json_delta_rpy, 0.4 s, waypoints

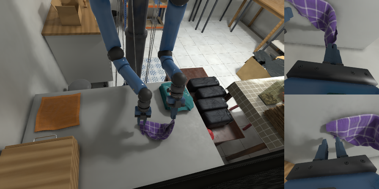R 539 99 74, 28 2 -96, -7 100 0, 26. L 529 275 180, 53 6 -85, -11 99 0, 2. Base. Camera 921 42 900, -59 5 -81, -6 99 10

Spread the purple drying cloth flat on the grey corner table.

{"right": {"position": {"x": 6.3, "y": 15.0, "z": -5.3}, "rotation": {"roll": 0.2, "pitch": 0.5, "yaw": -2.5}}, "left": {"position": {"x": 0.1, "y": 0.1, "z": -0.1}, "grip": 0.03}, "base": {"forward": 0.0, "left": -0.1, "turn_left": 0.0}}
